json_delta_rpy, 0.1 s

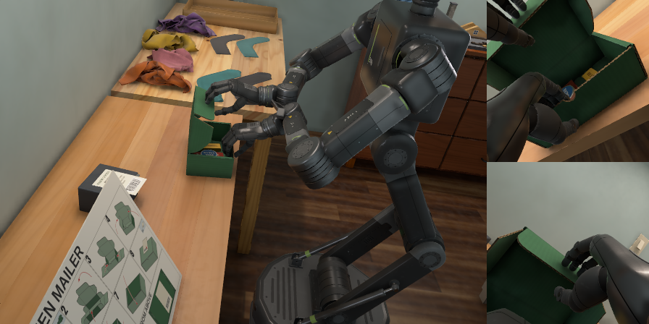R 498 -9 979, 77 9 -63, 62 14 77, 35, tips 15 23 124, 23 72 125, 5 74 125, -12 69 122, -28 68 109. L 423 8 842, 31 1 -95, -95 -2 -31, 13, tips 15 -33 124, 19 -61 125, 5 -61 125, -13 -60 121, -27 -64 109. Base. Camera 413 1236 1580, -2 -85 -53, -99 -6 13

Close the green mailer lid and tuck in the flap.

{"right": {"position": {"x": 0.7, "y": 0.5, "z": -4.9}, "rotation": {"roll": 0.2, "pitch": 1.4, "yaw": -0.5}, "grip": 0.68, "index": {"index_x": -1.0, "index_y": 5.2, "index_z": -0.5}, "middle": {"middle_x": -0.4, "middle_y": 5.1, "middle_z": -0.4}, "ring": {"ring_x": 0.0, "ring_y": 3.8, "ring_z": 0.0}, "little": {"little_x": 0.0, "little_y": 4.0, "little_z": -0.5}}, "left": {"index": {"index_x": 1.3, "index_y": 0.5, "index_z": 0.2}}}
